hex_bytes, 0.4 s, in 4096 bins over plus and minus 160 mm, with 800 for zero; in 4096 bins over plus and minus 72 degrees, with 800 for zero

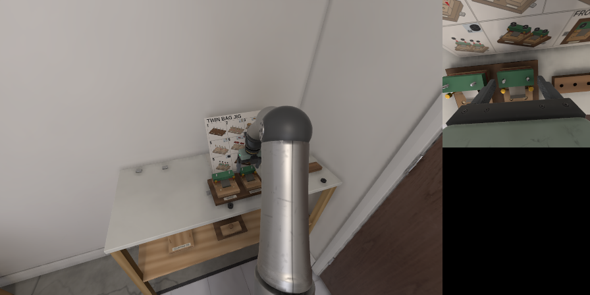R 131 599 646, -4 99 14, 96 0 29, 90. Base. Camera 677, 0 59 81, 100 0 0

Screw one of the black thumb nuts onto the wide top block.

4658C271680078F7F12E8800800800
